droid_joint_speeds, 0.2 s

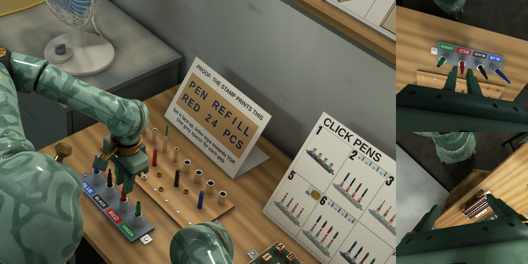R joints 128 12 -97 113 144 -95 125, 349 6 244, 0 0 -100, 0 100 0, 110. L joints 66 105 -70 130 116 -91 84, 296 451 109, -1 0 -100, -50 87 1, 22. Torso joints 291. Base. Camera 166 -478 1159, 22 70 -68, 97 -21 10

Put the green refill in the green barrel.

[0.00, 0.00, 0.00, 0.00, 0.00, 0.00, 0.00, 0.00, 0.01, 0.01, 0.05, 0.00, 0.06, -0.05, 0.01, 0.80, 0.000, 0.000, 0.000, 0.00]
